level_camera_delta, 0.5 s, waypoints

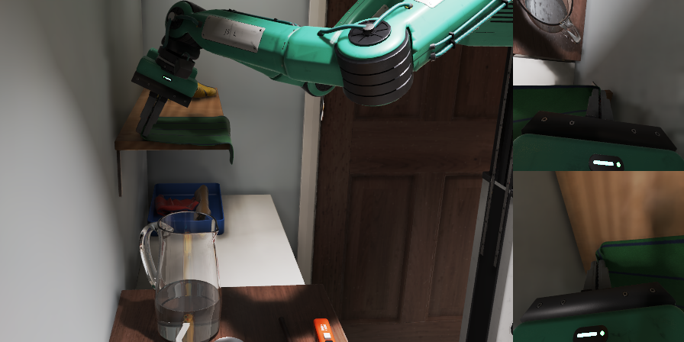R -224 241 1223, -42 91 -4, 90 42 9, 2. L -205 239 1030, -43 90 -4, -90 -43 -10, 2. Base. Camera 618, 1 30 96, 100 -2 0

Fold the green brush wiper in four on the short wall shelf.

R495503500501500498501 L495504500499500498501 B500500500
